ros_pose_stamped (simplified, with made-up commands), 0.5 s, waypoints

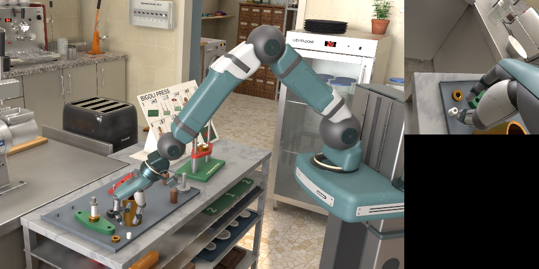R 655 -15 66, 0 0 -100, 100 -5 -1, 9, tips 15 30 124, 15 63 125, 7 44 74. Base. Camera 754 991 670, -26 -91 -33, -96 26 6
pose: {position: {x: 0.6553, y: -0.0149, z: 0.0657}, orientation: {x: -0.726, y: -0.688, z: 0.001, w: 0.003}}
gripper: {position: 0.0087}
thumb: {thumb_x: 0.0150, thumb_y: 0.0298, thumb_z: 0.1243}
index: {index_x: 0.0153, index_y: 0.0633, index_z: 0.1252}
middle: {middle_x: 0.0065, middle_y: 0.0437, middle_z: 0.0741}
base: {forward: 0.0000, left: 0.0000, turn_left: 0.000}

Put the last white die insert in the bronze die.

pose: {position: {x: 0.6545, y: -0.0142, z: 0.0306}, orientation: {x: -0.726, y: -0.687, z: 0.001, w: 0.002}}
gripper: {position: 0.0088}
thumb: {thumb_x: 0.0150, thumb_y: 0.0296, thumb_z: 0.1243}
index: {index_x: 0.0157, index_y: 0.0630, index_z: 0.1255}
middle: {middle_x: 0.0065, middle_y: 0.0436, middle_z: 0.0741}
base: {forward: 0.0001, left: 0.0000, turn_left: 0.000}
